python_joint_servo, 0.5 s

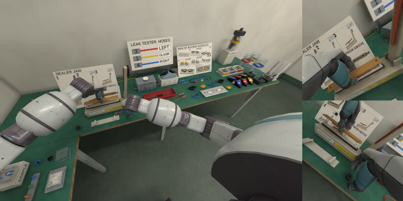R joints 46 34 -43 112 13 -80 52, 668 -132 47, 1 1 -100, 100 -7 1, 46, tips 22 25 154, 33 91 155, 9 91 155. L joints 82 27 -72 88 36 -65 51, 829 3 122, 2 -2 -100, -98 20 -3, 22, tips 22 -36 153, 33 -79 156, 9 -79 154. Torso joints 492. Base. Camera 177 -40 706, 58 -34 -74, -50 -86 0
right.servo_j([0.795, 0.596, -0.743, 1.963, 0.233, -1.405, 0.910])
right.gripper.move(0.046)
right.move_thumb(0.022, 0.025, 0.154)
right.move_index(0.033, 0.091, 0.155)
right.move_middle(0.009, 0.091, 0.155)
left.servo_j([1.427, 0.478, -1.258, 1.542, 0.623, -1.134, 0.882])
left.gripper.move(0.022)
left.move_thumb(0.022, -0.036, 0.153)
left.move_index(0.033, -0.079, 0.156)
left.move_middle(0.009, -0.079, 0.154)
torso.move(0.492)
base.move(0.000, 0.000, 0.000)

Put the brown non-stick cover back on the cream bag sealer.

right.servo_j([0.794, 0.597, -0.742, 1.963, 0.234, -1.404, 0.910])
left.servo_j([1.404, 0.476, -1.260, 1.522, 0.620, -1.097, 0.865])
left.gripper.move(0.007)
left.move_thumb(0.024, -0.061, 0.146)
left.move_index(0.032, -0.065, 0.151)
left.move_middle(0.009, -0.069, 0.150)
